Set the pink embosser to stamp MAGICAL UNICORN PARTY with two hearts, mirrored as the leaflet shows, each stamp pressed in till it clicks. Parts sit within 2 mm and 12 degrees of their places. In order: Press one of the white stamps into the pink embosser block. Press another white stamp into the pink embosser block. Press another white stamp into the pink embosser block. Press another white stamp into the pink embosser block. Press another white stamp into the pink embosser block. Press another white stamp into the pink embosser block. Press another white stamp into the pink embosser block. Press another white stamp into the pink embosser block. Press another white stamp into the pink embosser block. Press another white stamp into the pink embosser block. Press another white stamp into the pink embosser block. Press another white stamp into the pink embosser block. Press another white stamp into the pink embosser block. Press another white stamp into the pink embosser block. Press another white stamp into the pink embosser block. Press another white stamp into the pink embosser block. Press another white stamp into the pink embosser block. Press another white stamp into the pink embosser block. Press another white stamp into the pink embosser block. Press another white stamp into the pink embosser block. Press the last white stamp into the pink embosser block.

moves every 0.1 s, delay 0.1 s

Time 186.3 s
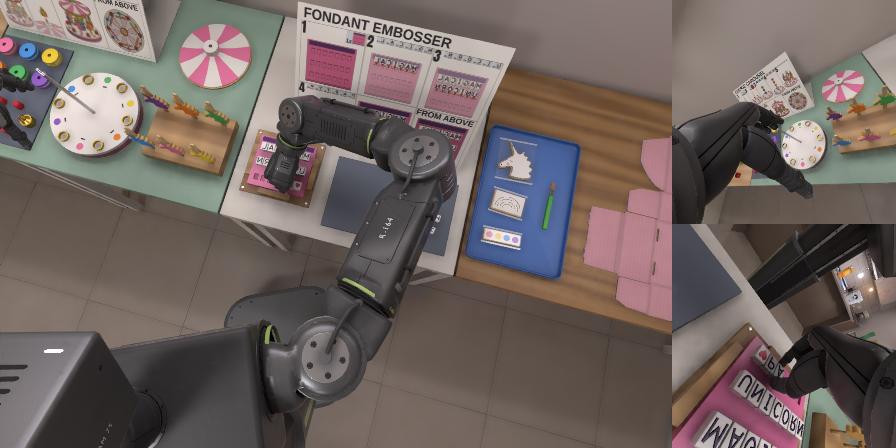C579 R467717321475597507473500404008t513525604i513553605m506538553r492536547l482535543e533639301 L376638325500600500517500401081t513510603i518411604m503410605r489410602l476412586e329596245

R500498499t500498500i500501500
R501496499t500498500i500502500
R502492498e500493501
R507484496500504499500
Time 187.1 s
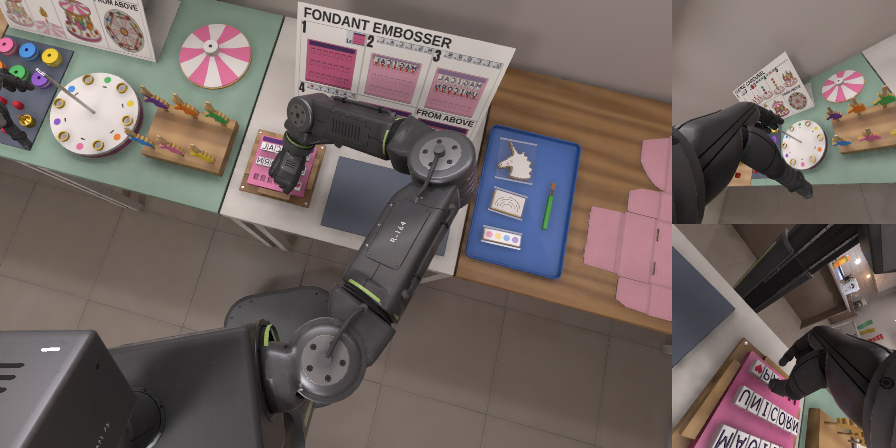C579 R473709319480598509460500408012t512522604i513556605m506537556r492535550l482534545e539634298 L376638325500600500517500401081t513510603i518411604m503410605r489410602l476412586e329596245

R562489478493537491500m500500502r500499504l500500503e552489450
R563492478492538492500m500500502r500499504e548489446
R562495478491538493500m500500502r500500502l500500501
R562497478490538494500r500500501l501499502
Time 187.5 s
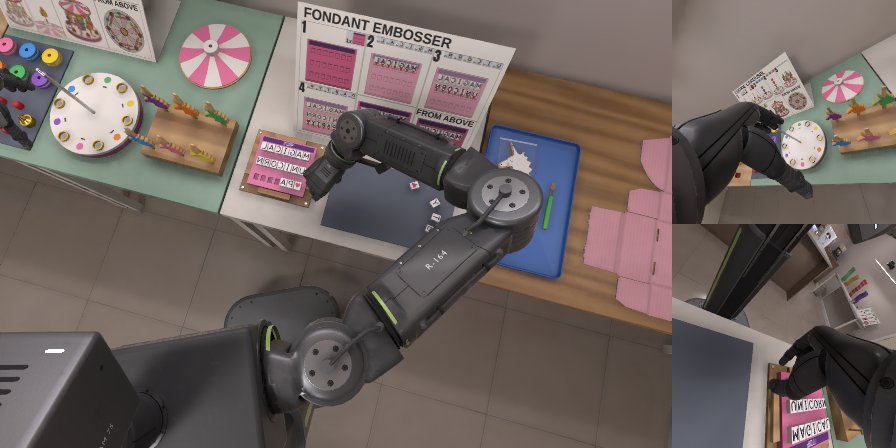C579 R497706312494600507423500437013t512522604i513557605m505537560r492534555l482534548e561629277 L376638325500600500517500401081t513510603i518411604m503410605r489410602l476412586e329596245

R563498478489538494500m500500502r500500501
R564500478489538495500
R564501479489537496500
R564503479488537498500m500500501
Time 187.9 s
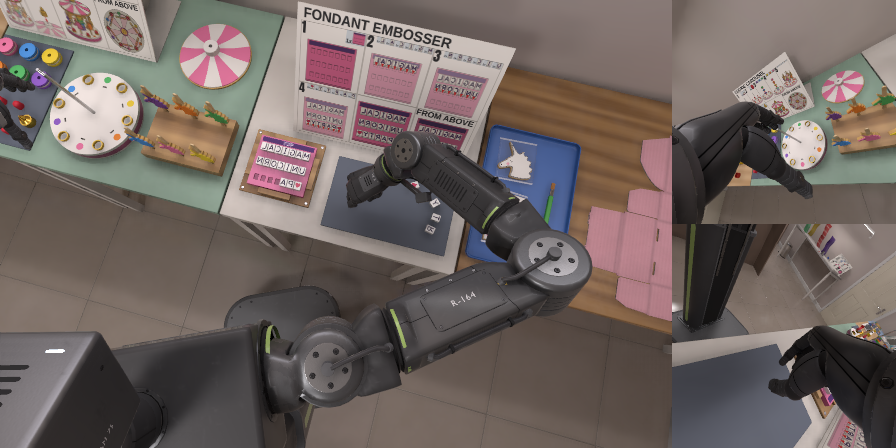C579 R518705305500600496403499476013t512522604i513557605m505537562r492534556l482533550e571631256 L376638325500600500517500401081t513510603i518411604m503410605r489410602l476412586e329596245

R564504479488538499500
R564506479488538500500
R563509479489537501500e503504456
R559515480490534502500e501506466
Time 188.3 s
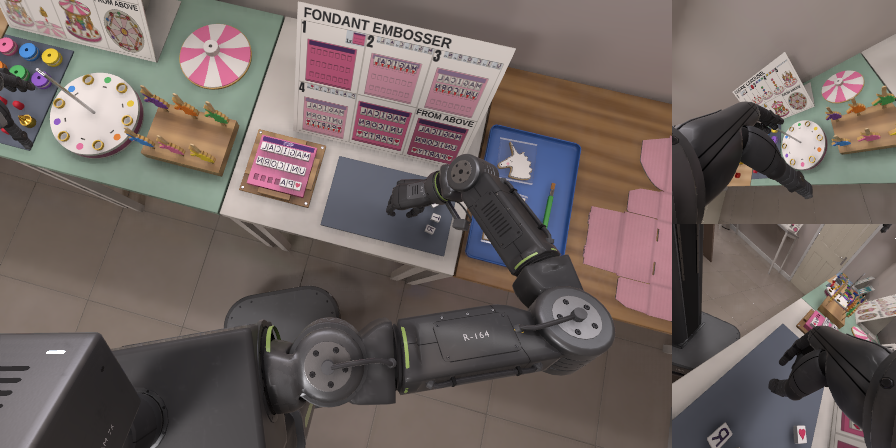C579 R537707299497599484401499514013t512522604i513557605m505537562r492534556l482533550e573631242 L376638325500600500517500401081t513510603i518411604m503410605r489410602l476412586e329596245

R551520482491530502500e500505478
R534519488494520501500
R518515494
hold
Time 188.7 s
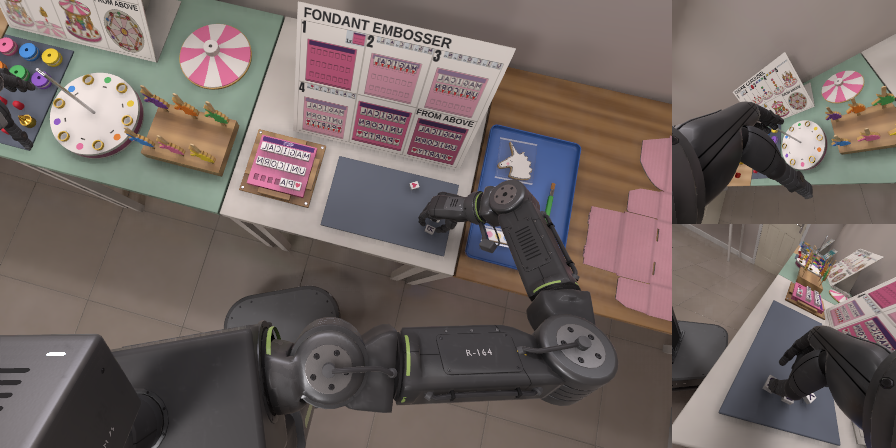C579 R552713294488597477410499544013t512522604i513557605m505537562r492534556l482533550e574633233 L376638325500600500517500401081t513510603i518411604m503410605r489410602l476412586e329596245

hold
R499500499500500500500
hold
hold
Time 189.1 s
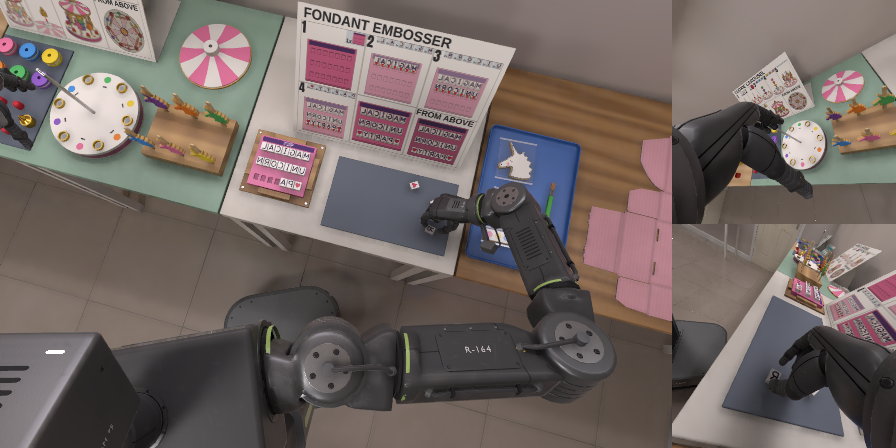C579 R553714294488597477411500545013t512522604i513557605m505537562r492534556l482533550e574633234 L376638325500600500517500401081t513510603i518411604m503410605r489410602l476412586e329596245

hold
hold
hold
R498499499
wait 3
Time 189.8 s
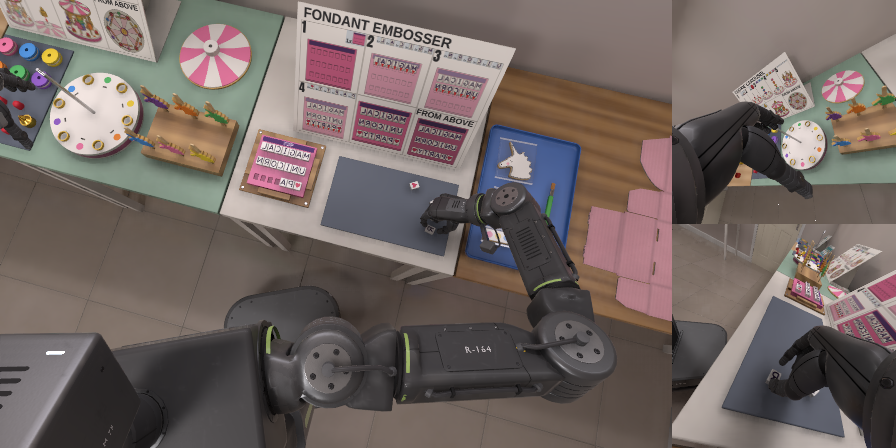C579 R553714294488596477411500545013t512522604i513557605m505537562r492534556l482533550e574633234 L376638325500600500517500401081t513510603i518411604m503410605r489410602l476412586e329596245

R499504499
R499508500
R499511500501500499500
R500510500
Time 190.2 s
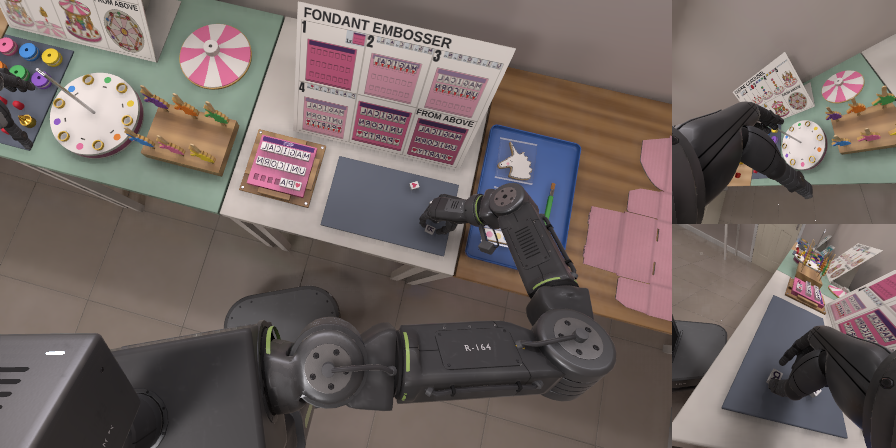C579 R553716294488596477411500545013t512522604i513557605m505537562r492534556l482533550e574633235 L376638325500600500517500401081t513510603i518411604m503410605r489410602l476412586e329596245

R499508499
R499505499
R499503499500500500500
hold
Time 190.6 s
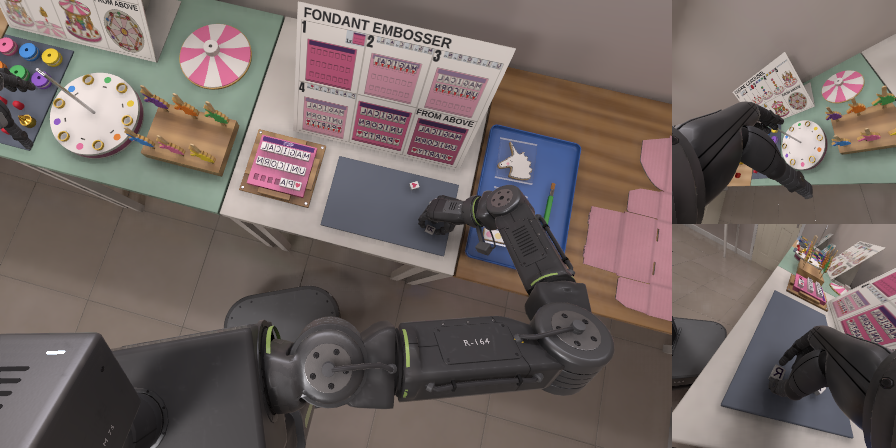C579 R553719294488597477411500545013t512522604i513557605m505537562r492534556l482533550e574633237 L376638325500600500517500401081t513510603i518411604m503410605r489410602l476412586e329596245

hold
hold
Rt500502500i499498500
Rt500505500i500496500
Ri500496500
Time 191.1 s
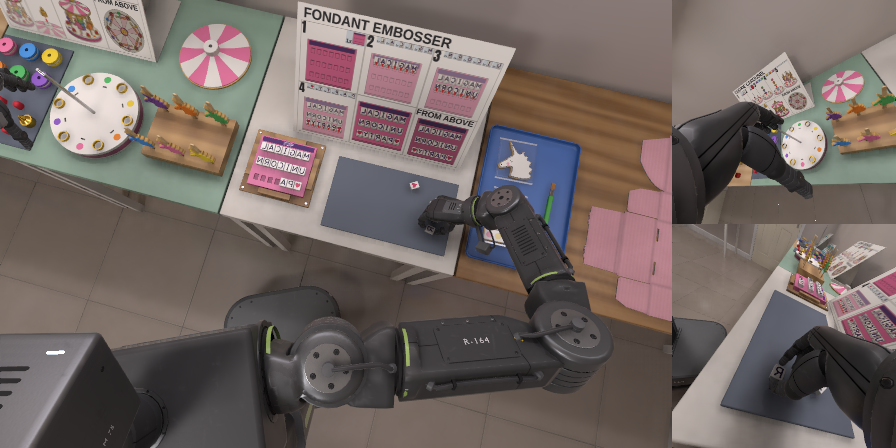C579 R553719294488597477411500545012t512522604i513557605m505537562r492534556l482533550e574633237 L376638325500600500517500401081t513510603i518411604m503410605r489410602l476412586e329596245

Rt500504500i500495500
Rt500502499i500497499
Rt501507498i501493498m500500499r500500499l500500499
Rt501512496i502488496m500500497r500500497l500500498
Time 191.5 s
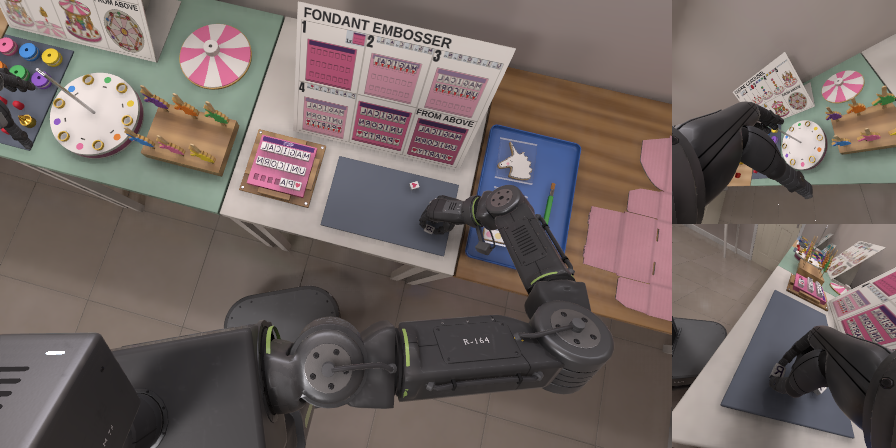C579 R553719294488597477411500545008t512525605i512555606m505537562r492534556l482533550e574633237 L376638325500600500517500401081t513510603i518411604m503410605r489410602l476412586e329596245

Rt501513496i502488496
R500498499t501513496i502487496m500500497l501500498
R500496498m500500497r500500498l501500498
R499492499r500500498
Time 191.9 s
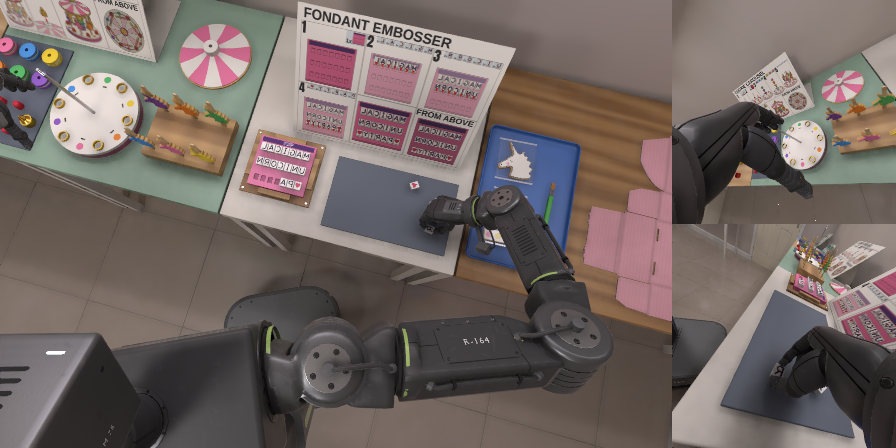C579 R553719294488597477411500545007t512526604i513553605m505537559r492534553l483533548e574633237 L376638325500600500517500401081t513510603i518411604m503410605r489410602l476412586e329596245

R497483499500501500500m500500497r500500498l500500498
R492475501500503500500
R475470507500511500500i502488496m500500498r500500498l500500498
R457469513500519500500m500500498r500500498
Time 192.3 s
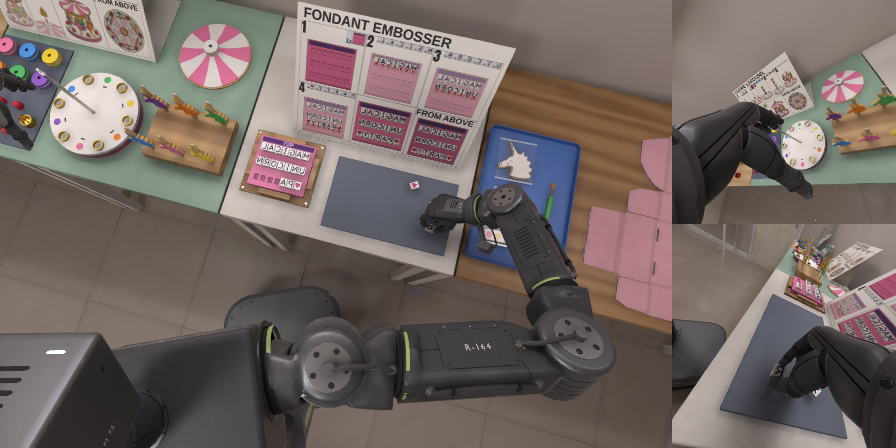C579 R552715294488597477411500546007t512526604i513553605m506537556r492533551l483533546e574633234 L376638325500600500517500401081t513510603i518411604m503410605r489410602l476412586e329596245

R442474518500525500500
R437480519500528500500
R439486518501527501500m500501498r499501499l500501499
R444490517501524501500e501494511
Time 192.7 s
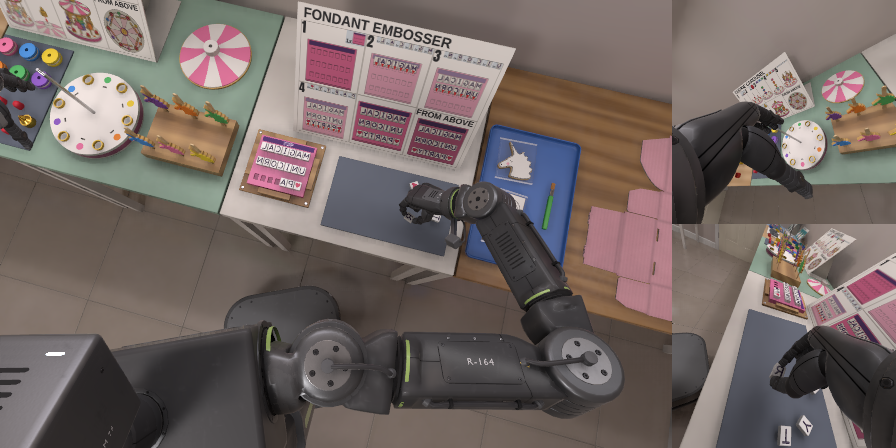C579 R534706300484597481428502569007t512526604i513553605m506537554r492533549l483533544e574630230 L376638325500600500517500401081t513510603i518411604m503410605r489410602l476412586e329596245

R451493514501521502500e501497515
R458495512501518502500
R463496510501515502500t502513496r500501499l500501499
R466497509501514501500
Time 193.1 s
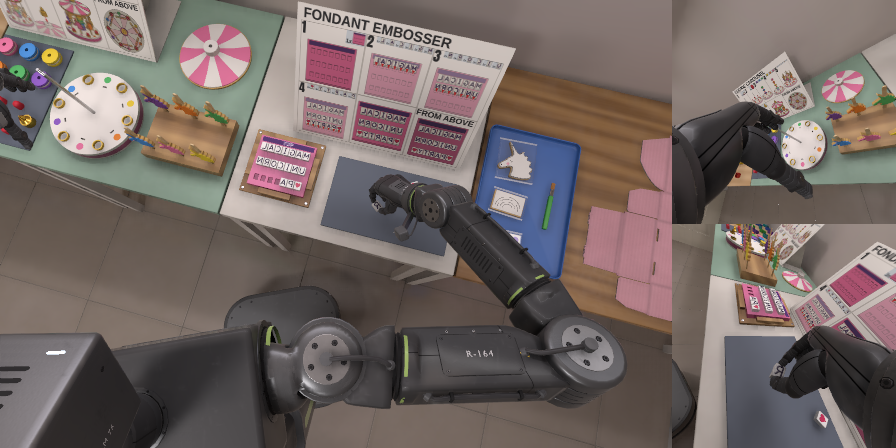C579 R518704305479597486446501584007t512526604i513553605m506538552r491534548l482534543e574629235 L376638325500600500517500401081t513510603i518411604m503410605r489410602l476412586e329597245

R468497508501513501500
R469497508501513500500
R470498508500513500500
R469499509500514500500
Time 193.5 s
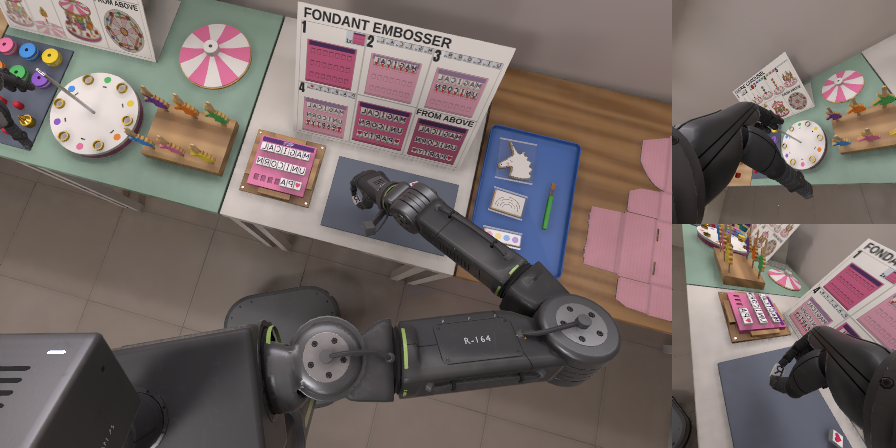C579 R509703308477597489458500591007t513526604i513553605m506538552r492535547l482535543e574630241 L376638325500600500517500401081t513510603i518411604m503410605r489410602l476412586e329597245

R467500510500515501500
R463499512501517501500
R457500514501519500500
R450500516501522500500e474508571
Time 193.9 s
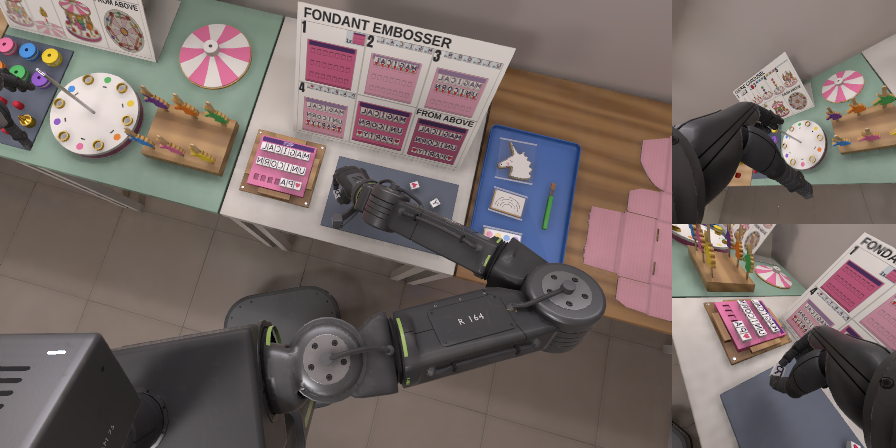C579 R498703311475597492473501596007t513526604i513553605m506538552r492535547l482535543e572632252 L376638325500600500517500401081t513510603i518411604m503410605r489410602l476412586e329597245

R442503518501525500500
R437505520501528500500
R437509519501528501500
R441511516501526501500e432525569
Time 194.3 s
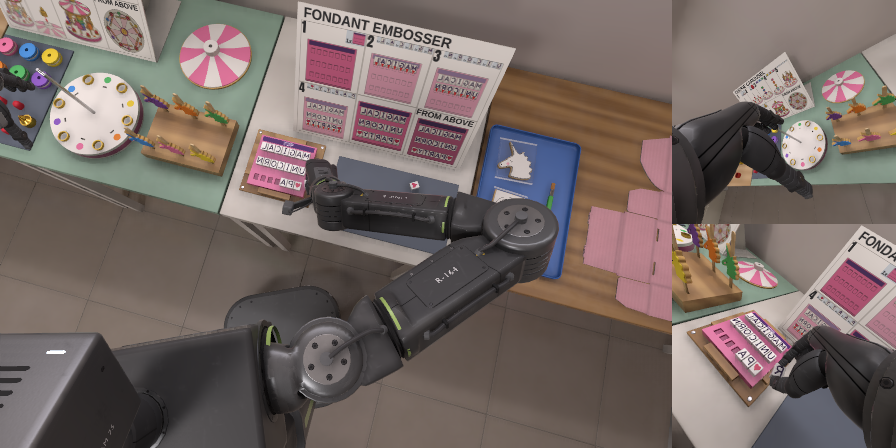C579 R480704317475597499499501600007t513526604i513553605m506538552r492535547l482535543e561635277 L376638325500600500517500401081t513510603i518411604m503410605r489410602l476412586e329596245

R456515511501519500500
R472517506501512500500
R487515502500506500500
R496510500
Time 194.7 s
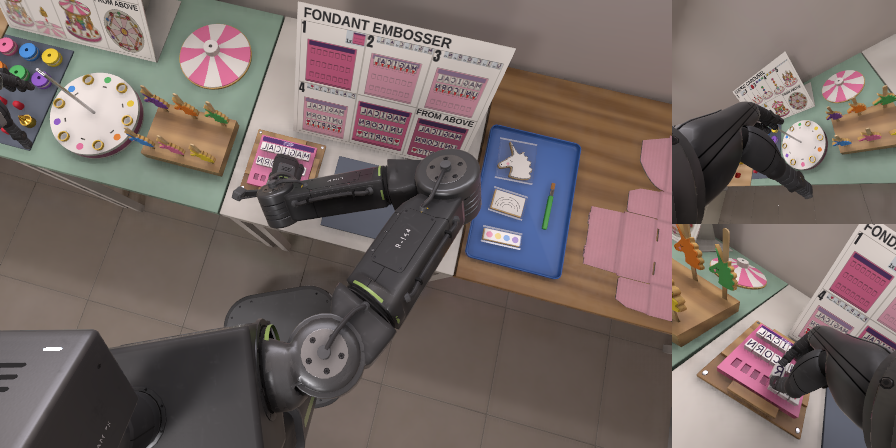C579 R464709322475597506523500597007t513526604i513553605m506538552r492535547l482535543e542643295 L376638325500600500517500401081t513510603i518411604m503410605r489410602l476412586e329596245

R500505500500501500500
R501502500
hold
R500500499
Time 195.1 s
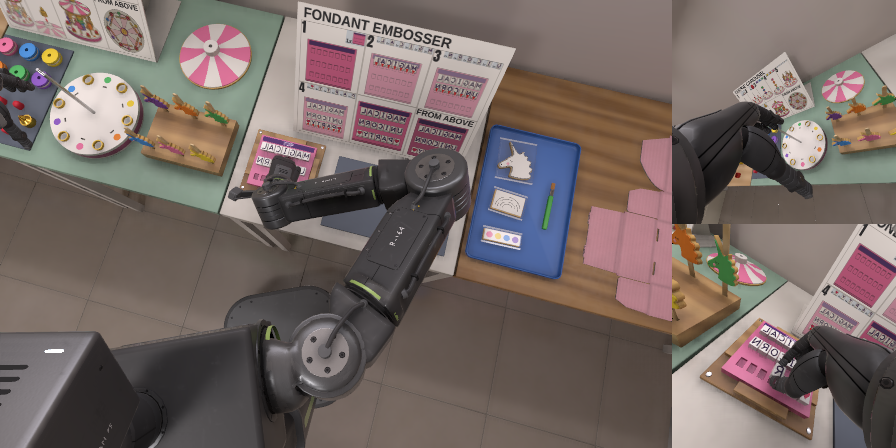C579 R463712323475597507526500597007t513526604i513553605m506538552r492535547l482535543e539645296 L376638325500600500517500401081t513510603i518411604m503410605r489410602l476412586e329596245

hold
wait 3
R502500499
hold
hold
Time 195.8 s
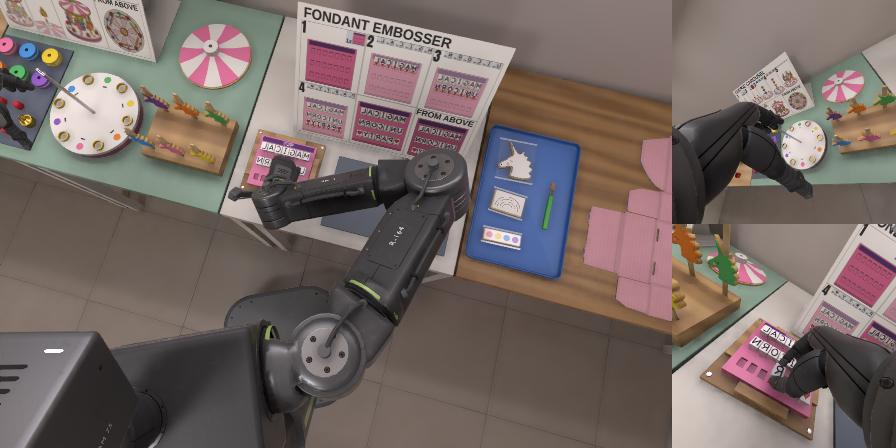C579 R463712323475597507526500597007t513526604i513553605m506538552r492535547l482535543e539645296 L376638325500600500517500401081t513510603i518411604m503410605r489410602l476412586e329596245

hold
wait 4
R500502498500500501500
R500505498501499502500
R500507498
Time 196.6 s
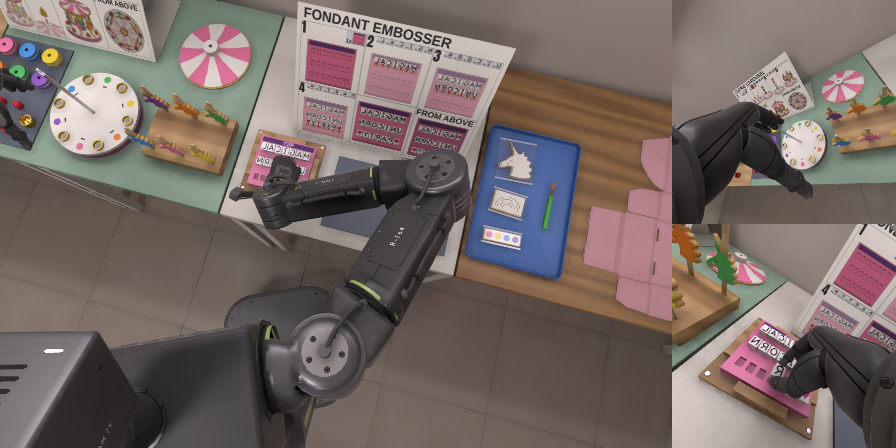C579 R463712323475597507526500597007t513526604i513553605m506538552r492535547l482535543e540645296 L376638325500600500517500401081t513510603i518411604m503410605r489410602l476412586e329596245

R500508498
R500508499
R500508499
R501507499
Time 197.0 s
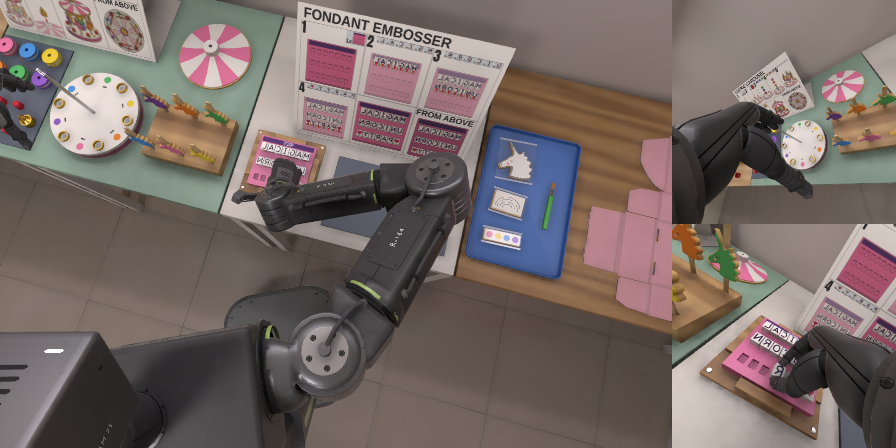C579 R463715322473596507525499597007t513526604i513553605m506538552r492535547l482535543e540647295 L376638325500600500517500401081t513510603i518411604m503410605r489410602l476412586e329596245

R501506499
hold
hold
Rt500513496r500501499
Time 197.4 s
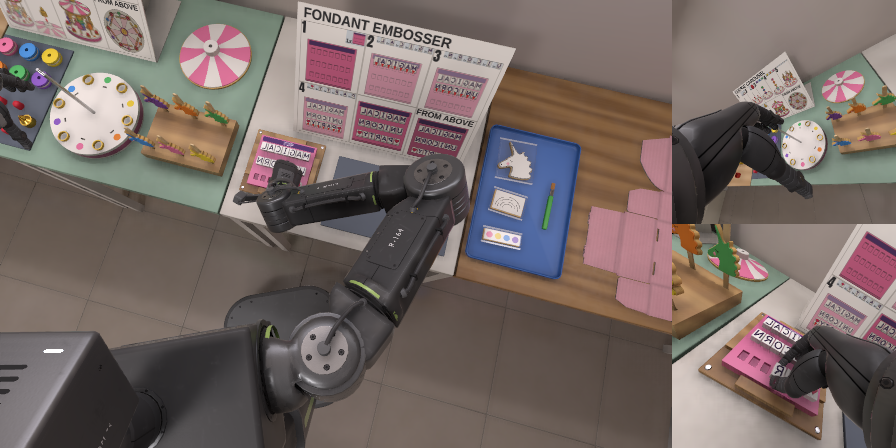C579 R463717322473596508525499597007t513526604i513553605m506538552r492535547l482535543e540648295 L376638325500600500517500401081t513510603i518411604m503410605r489410602l476412586e329596245

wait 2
R500500499t500506498i501494498
Rt501500500i500499500r500499500
R500499499t500499500i500501500
R500498499t500498500i500501500
R500495499i500501500
R502491498
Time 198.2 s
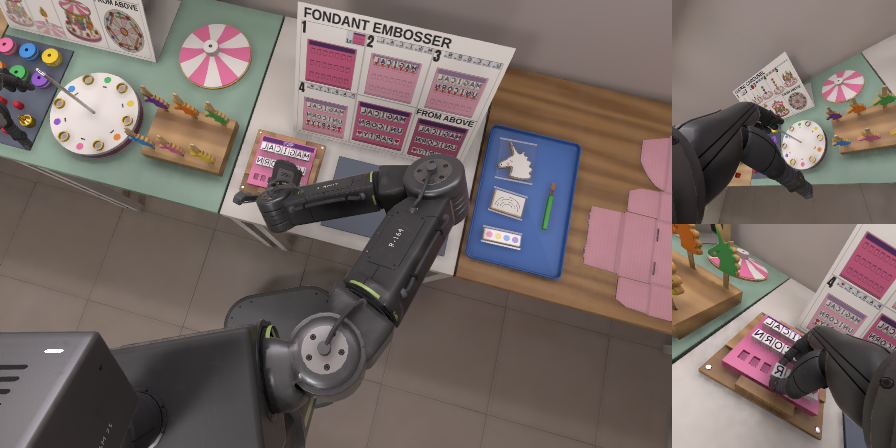C579 R463717322473596507525499597010t513524604i513555605m506538552r492535547l482535543e540648295 L376638325500600500517500401081t513510603i518411604m503410605r489410602l476412586e329596245

R510483497500496499500e513485495
R521476494500491498500e527476486
R540475490499483496500t500499500m500499504r500500503l500499501e546469467
R555479486499476495500i500501500m500498506r500499503l500499504e559467447
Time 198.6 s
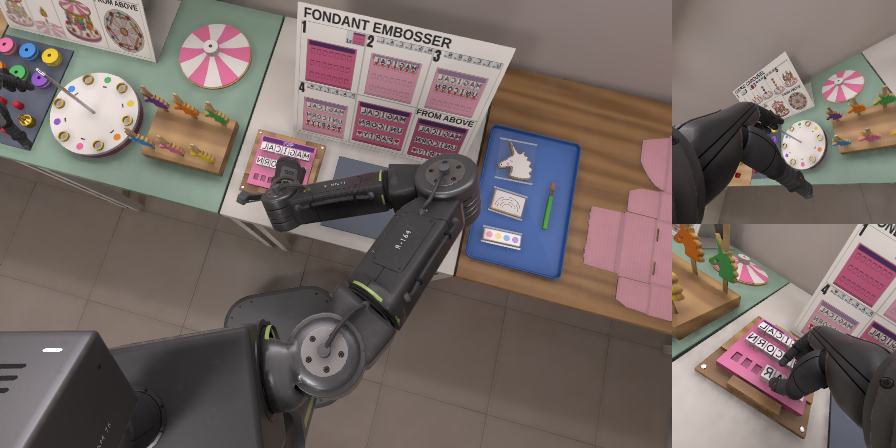C579 R467711321474596506519499598011t513523604i513556605m506538552r492535547l482535543e543644293 L376638325500600500517500401081t513510603i518411604m503410605r489410602l476412586e329596245

R565485484499471495500t500498500m500498506r500499506
R566489483500470495500m500500504l500499503
R561492484500472495500m500501503l501499504
R554494486501475496500m500501503r500500502
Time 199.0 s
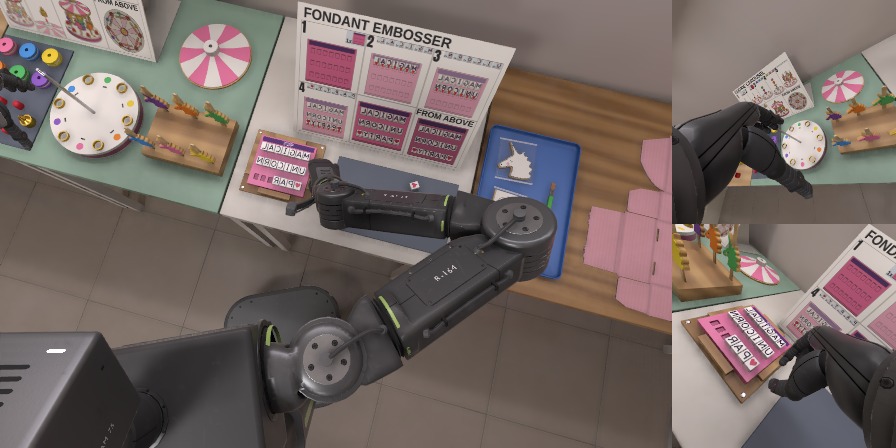C579 R488706316480598498488500599012t513522604i513557605m506536559r492534553l482533547e563634273 L376638325500600500517500401081t513510603i518411604m503410605r489410602l476412586e329597245

R547496488501479497500r500500502
R542497489501481497500l500500501
R538498490501483497500m500500501r500500501
R536499490502483497500
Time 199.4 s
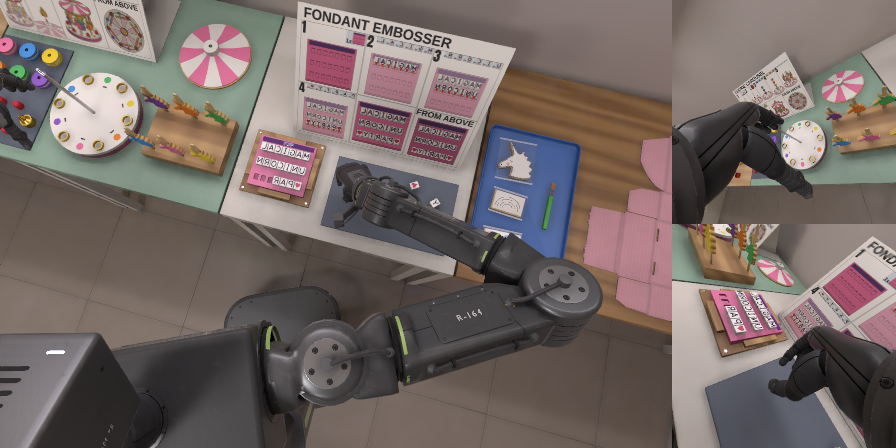C579 R504705313485599494464500593013t513522604i513557605m506537561r492534555l482533549e572632252 L376638325500600500517500401081t513510603i518411604m503410605r489410602l476412586e329597245

R535500491502484497500
R534500491502484497500
R534500491501485497500
R533500491502485497500
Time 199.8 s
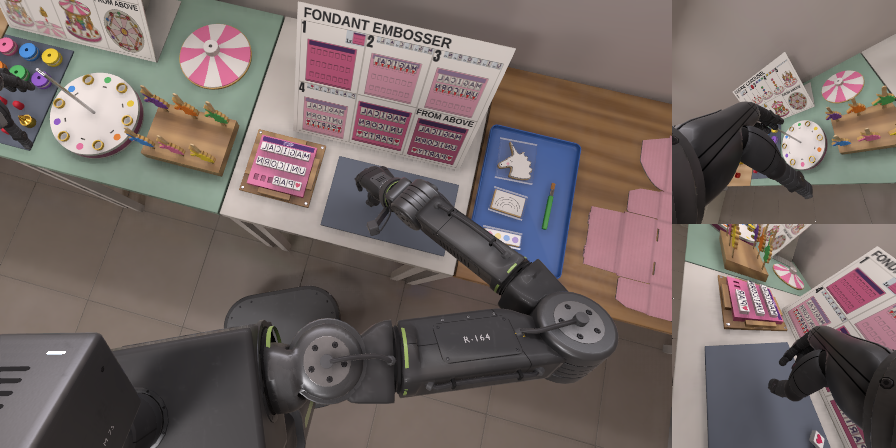C579 R515705310489599494447500585013t513522604i513557605m506537562r492534555l482533550e574630240 L376638325500600500517500401081t513510603i518411604m503410605r489410602l476412586e329597245

R534500491502484497500e500499480
R536501490502483497500e500502481
R541502489502481497500e499505483
R544503487503479497500
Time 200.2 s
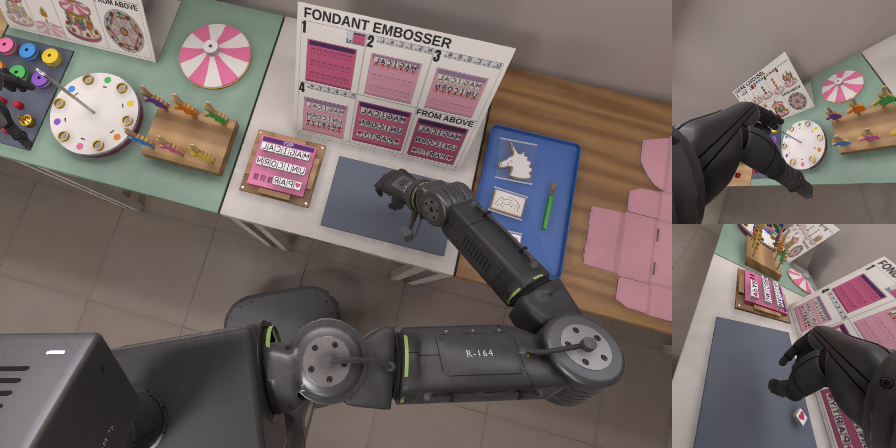C579 R527705307493600494433500574013t513522604i513557605m506537562r492534555l482533550e574630233 L376638325500600500517500401081t513510603i518411604m503410605r489410602l476412586e329596245

R550504486504476497500
R554507485504475497500
R556513484504474497500
R553518485504475497500
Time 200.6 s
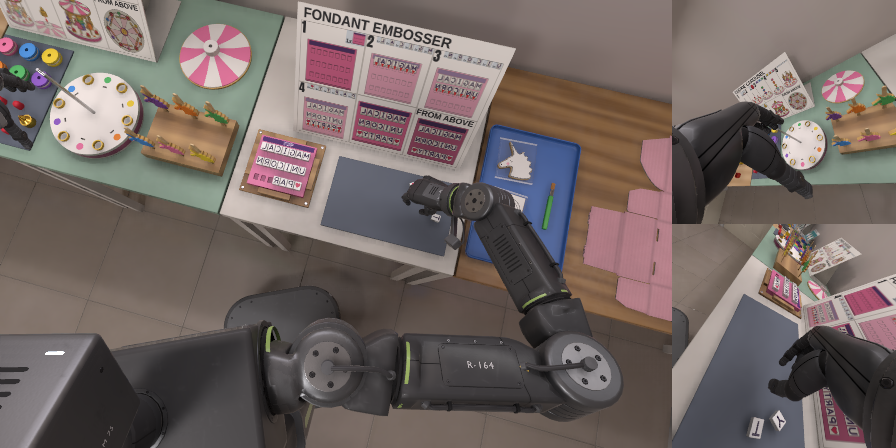C579 R544707303498600497416500554013t513522604i513557605m506537562r492534555l482533550e574631228 L376638325500600500517500401081t513510603i518411604m503410605r489410602l476412586e329596245

R538518489503482498500
R521515494
R507509497
hold
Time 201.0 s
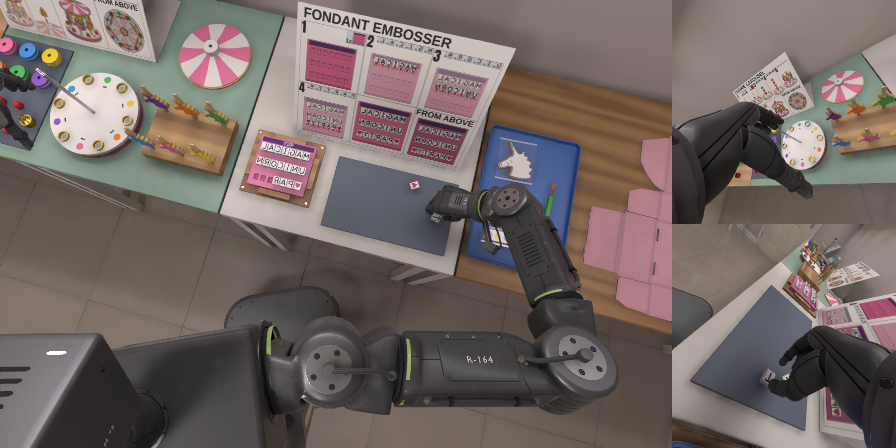C579 R556713300499600500407499537013t513522604i513557605m506537562r492534555l482533550e574633230 L376638325500600500517500401081t513510603i518411604m503410605r489410602l476412586e329596245

hold
hold
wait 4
R498499500
hold
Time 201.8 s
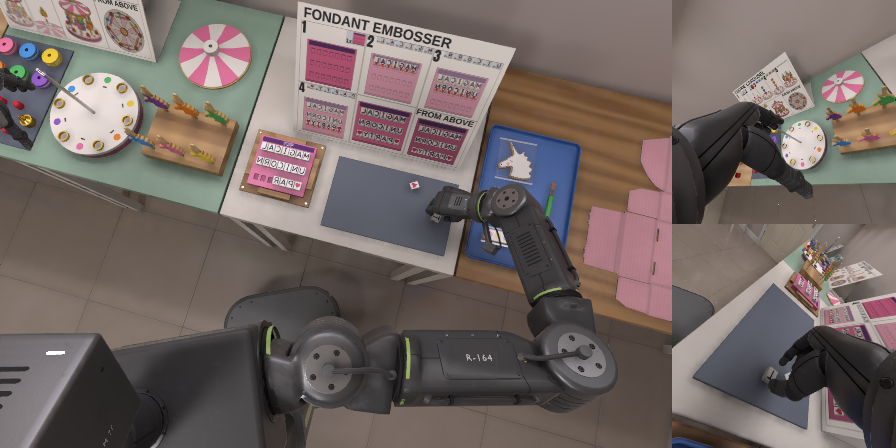C579 R557714300500600500407500537013t513522604i513557605m506537562r492534555l482533550e574633231 L376638325500600500517500401081t513510603i518411604m503410605r489410602l476412586e329596245

hold
hold
hold
R499504499
R500509499500499499500
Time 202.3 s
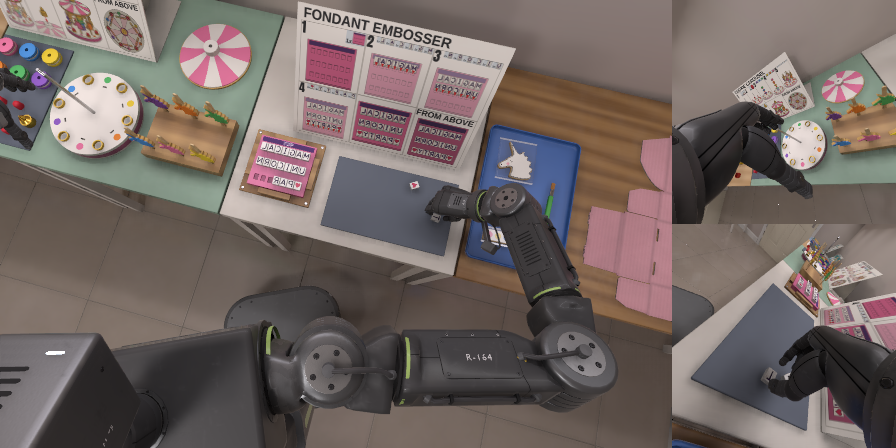C579 R556714300500600500407500537013t513522604i513557605m506537562r492534555l482533550e574633231 L376638325500600500517500401081t513510603i518411604m503410605r489410602l476412586e329596245

R500512499
R500511499
R499508499
R499505499
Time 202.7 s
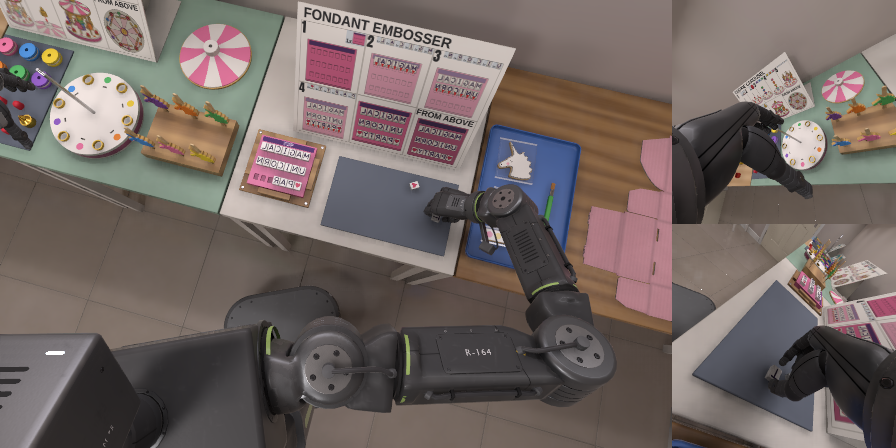C579 R556717300500600500407500536013t513522604i513557605m506537562r492534555l482533550e574633233 L376638325500600500517500401081t513510603i518411604m503410605r489410602l476412586e329596245

R499503499
hold
hold
hold
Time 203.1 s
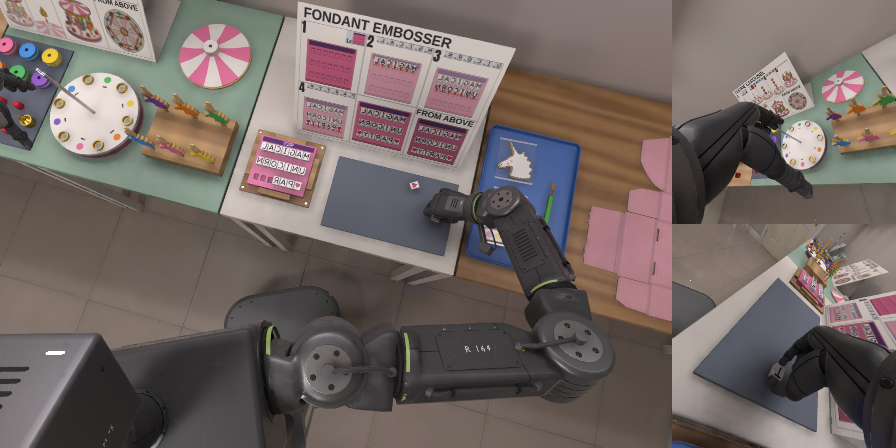C579 R556719300501600500407501536013t513522604i513557605m506537562r492534555l482533550e574633234 L376638325500600500517500401081t513510603i518411604m503410605r489410602l476412586e329596245

Rt500501500i500498500
Rt500504500i500496500
Ri500496500
Ri500496500
Rt499500500i500498500
Rt500505499i501494498m500500499r500500499
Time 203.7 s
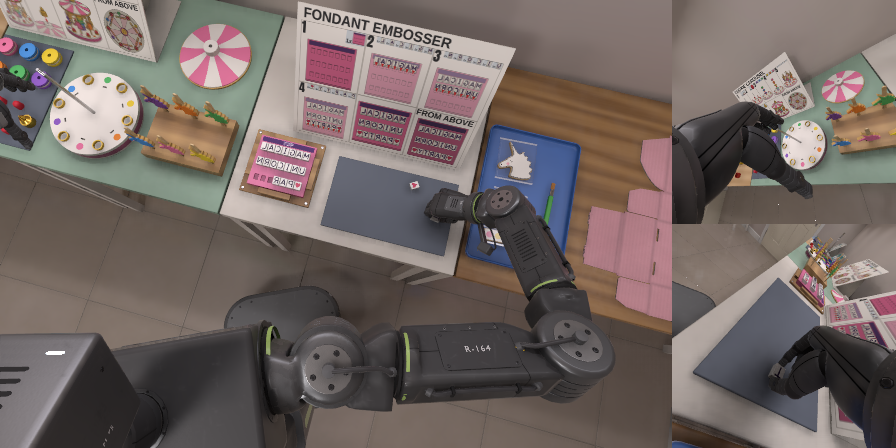C579 R556719300501600500407501536009t513524604i513554606m506537562r492534555l482533550e574633234 L376638325500600500517500401081t513510603i518411604m503410605r489410602l476412586e329596245

Rt501510497i502489496m500500497r500500497l500500498
Rt502513496i502488496l501500498
Rt502514496m500500497
R499496499m500500497r500500498l501501498
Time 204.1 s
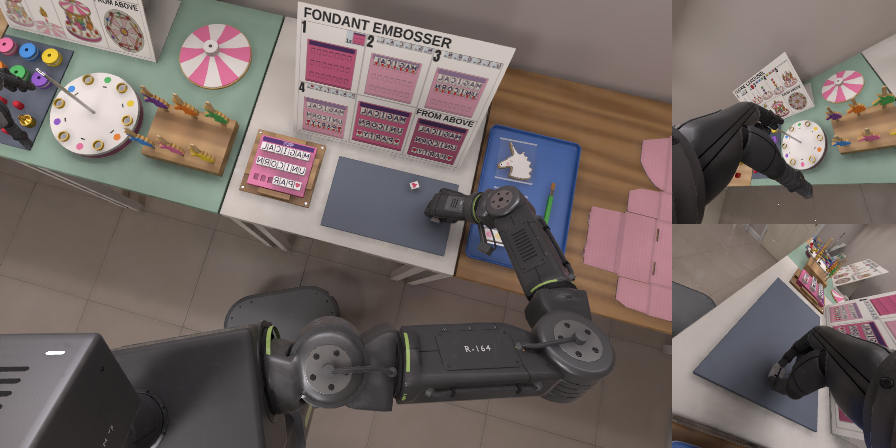C579 R556719300501600500407501536007t513525604i513552605m506537559r492534553l482533548e574633234 L376638325500600500517500401081t513510603i518411604m503410605r489410602l476412586e329596245

R499492499i501488496r500500498
R498485499t501512496m500500497r500500498l500500498
R495478500500497500500
R479472504500490500500m500500498r500500498l500500498e500500498
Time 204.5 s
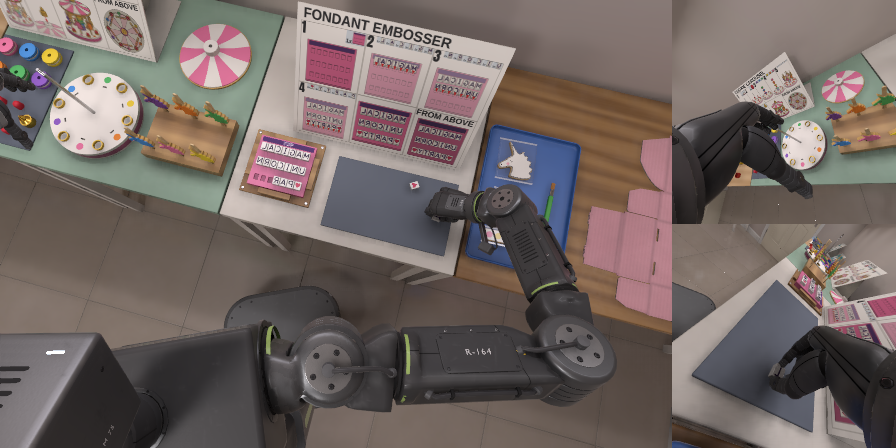C579 R556716300501600500407501536007t513525604i513553605m506537556r492534551l483533546e574633233 L376638325500600500517500401081t513510603i518411604m503410605r489410602l476412586e329596245

R461470509500481500500t501512497m500500498r500500498
R445474513500473500500
R437480514500469500500
R434486515500468501500m500501499r500501499l500501499
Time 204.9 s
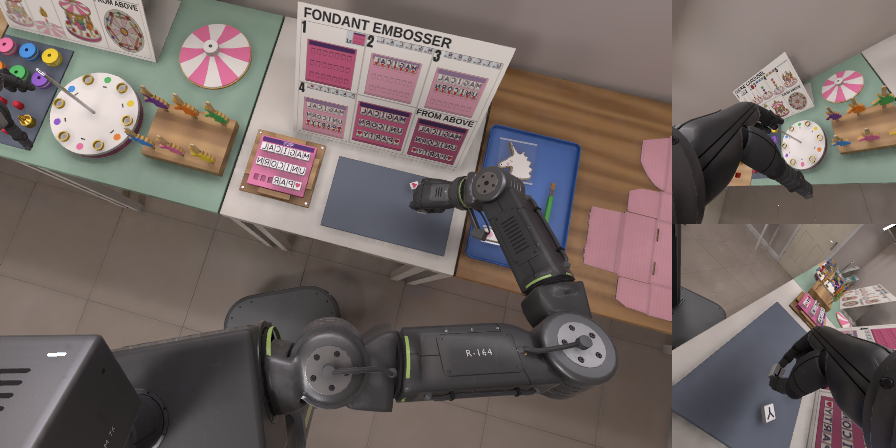C579 R544707303501600500401501515007t513525604i513552605m506537554r492533549l482533544e574633235 L376638325500600500517500401081t513510603i518411604m503410605r489410602l476412586e329596245

R433489515500467501500
R433491515500467501500
R432493514500467501500
R432495515500467500500r499501499l500501499e475493571
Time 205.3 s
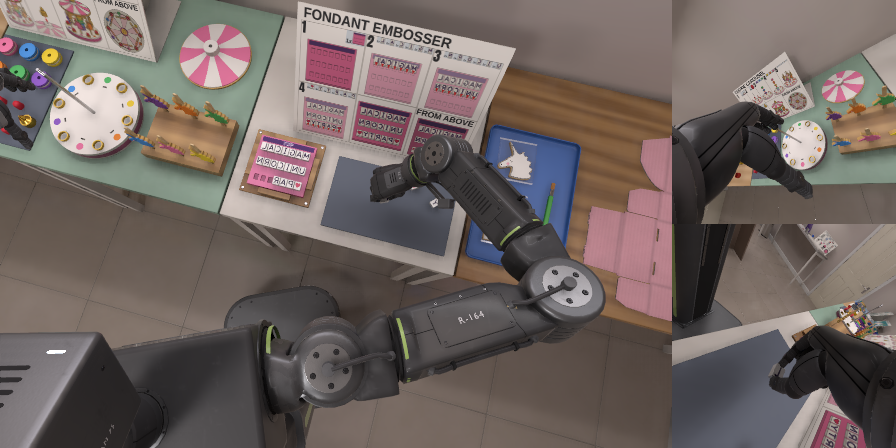C579 R522704309501600500403501478008t513525604i513553605m506538553r492534548l482534543e572631252 L376638325500600500517500401081t513510603i518411604m503410605r489410602l476412586e329596245

R432497515500467500500e466492574
R432498515500467500500e458492573
R432499515500467501500e451495571
R432501515500467501500
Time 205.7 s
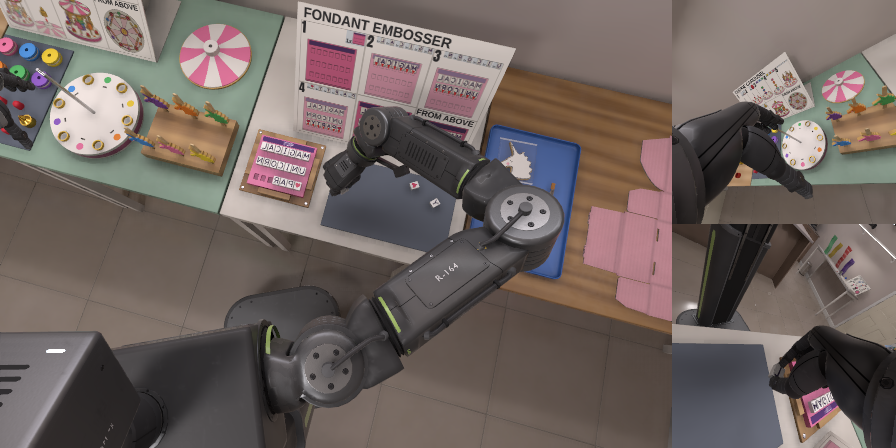C579 R499703314501600500418501443008t513525604i513553605m506538553r491535547l482535543e562628276 L376638325500600500517500401081t513510603i518411604m503410605r489410602l476412586e329596245

R432502515500467501500
R432504515501467500500
R433506514501468500500e427510548
R438510513501470501500e424508541
